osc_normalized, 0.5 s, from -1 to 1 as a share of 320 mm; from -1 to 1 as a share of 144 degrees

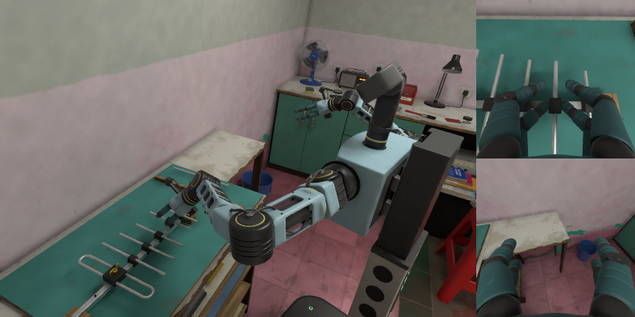R 502 -402 290, 87 0 -50, 0 -100 0, 112, tips 19 -66 131, 19 66 131, -19 66 131, -19 -66 131. L 507 417 104, 60 17 -78, 26 -96 0, 27, tips 19 22 131, 19 -21 131, -19 -16 131, -19 15 131. Base. Camera -201 963 804, 55 -69 -47, -75 -65 9

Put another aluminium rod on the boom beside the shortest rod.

[0.000, 0.000, 0.000, 0.000, 0.000, 0.000, -1.00, 0.000, 0.000, 0.000, 0.000, 0.000, 0.000, 0.000, 0.000, 0.000, 0.000, 0.000, 0.000, 0.004, -0.006, -0.043, 0.003, 0.001, 0.000, 0.52, 0.000, 0.000, 0.000, 0.000, 0.000, 0.000, 0.000, 0.000, 0.000, 0.000, 0.000, 0.000, 0.000, 0.000, 0.000]
